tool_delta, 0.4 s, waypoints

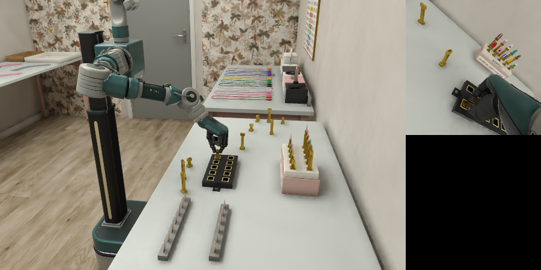R 46 528 1118, 1 100 -3, 97 -2 -24, 0, tips 15 34 124, 16 55 125, 6 43 71, -10 40 63, -21 39 56. Base. Camera 579, -1 39 92, 100 2 0

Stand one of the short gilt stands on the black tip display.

R500500502500500500501t500499500i500499500m500500500r500500500l500500500
